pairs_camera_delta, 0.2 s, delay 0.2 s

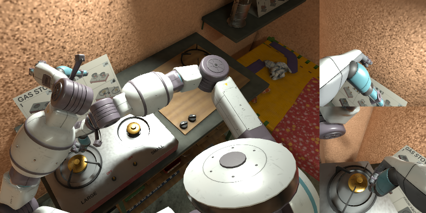R -323 167 967, -10 66 75, -99 -15 0, 2, tips 22 45 153, 30 67 155, 6 68 153. L -333 -126 830, 2 -28 96, 98 18 3, 119, tips 21 13 152, 30 -130 154, 6 -130 154. Camera 1013, 2 -59 -81

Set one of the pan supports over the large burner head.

R: position x=+1 y=-13 z=-16 rotation rx=-0.1 ry=+0.0 rz=+0.0 grip=+24 thumb thumb_x=+0 thumb_y=-10 thumb_z=+0 index index_x=+0 index_y=+14 index_z=-1 middle middle_x=+0 middle_y=+12 middle_z=+1 | L: position x=+0 y=+0 z=+0
